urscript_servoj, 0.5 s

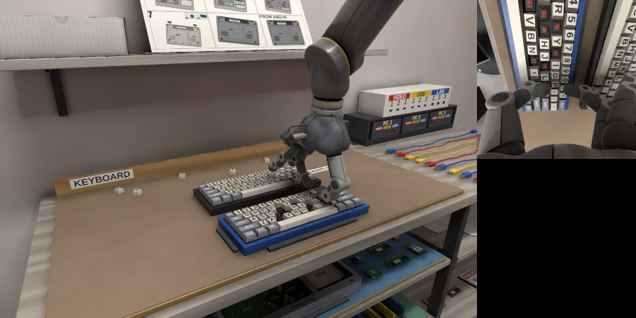R joints 50 22 25 123 -26 39 -1, 469 -215 54, 7 -3 -100, 92 -38 8, 22, tips 0 -23 158, 30 122 160, 0 22 160, -30 124 157. Torso joints 687. Base. Camera 203 349 352, 61 -71 -35, -76 -65 -2
servoj([0.8804, 0.3923, 0.4411, 2.1382, -0.4573, 0.6778, -0.0260])
rq_move(219)
set_thumb([0.000, -0.023, 0.158])
set_index([0.030, 0.122, 0.160])
set_middle([0.000, 0.022, 0.160])
set_ring([-0.030, 0.124, 0.157])
set_torso([0.687])
set_base([0.000, 0.000, 0.0000])

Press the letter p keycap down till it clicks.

servoj([0.8727, 0.3947, 0.4329, 2.1446, -0.4615, 0.6619, -0.0078])
rq_move(231)
set_thumb([0.000, -0.020, 0.157])
set_index([0.030, 0.122, 0.159])
set_middle([0.000, 0.016, 0.159])
set_ring([-0.030, 0.122, 0.159])
set_base([0.000, 0.000, -0.0006])
